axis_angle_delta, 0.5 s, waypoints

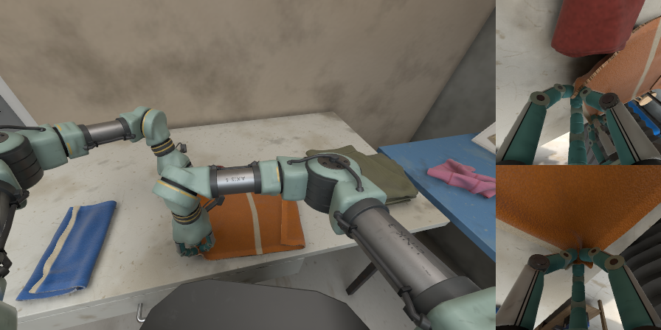R 361 169 811, 0 1 -100, -91 -41 0, 5, tips 0 -10 147, 8 5 147, -10 6 147. L 520 239 833, -19 -35 -92, 53 -82 20, 0, tips 0 3 148, 8 -10 147, -3 -5 147. Base. Head 6 42. Camera 110 12 1344, 74 8 -67, 10 -99 0

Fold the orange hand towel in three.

right position: 0.8 -2.3 3.4; rotation: 0.16 0.01 -0.99 16.3; gripper: 3.3; thumb: 0.0 2.8 -1.9; index: -3.4 -1.9 -3.0; middle: 3.3 -1.9 -2.9
left position: 2.0 -2.8 3.8; rotation: 0.57 0.24 0.79 15.6; gripper: 4.3; thumb: 0.0 -3.0 -2.3; index: -3.2 2.4 -3.1; middle: 3.2 2.2 -3.3
base: 0.0 0.0 0.0
